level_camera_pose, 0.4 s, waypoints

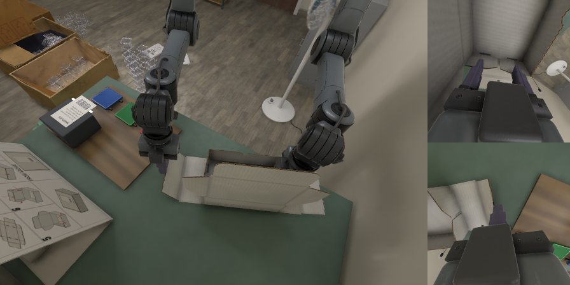R -105 542 236, -2 98 -21, -100 -1 8, 0. L 245 538 207, 1 100 2, 7 -2 100, 65. Base. Camera 1457, 7 85 52, 100 -8 0
R474636309498598479400499508000 L561634302501600502507498600065 B500500500

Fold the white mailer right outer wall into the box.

R469640309499598479400500508000 L562638303500600504507496600067
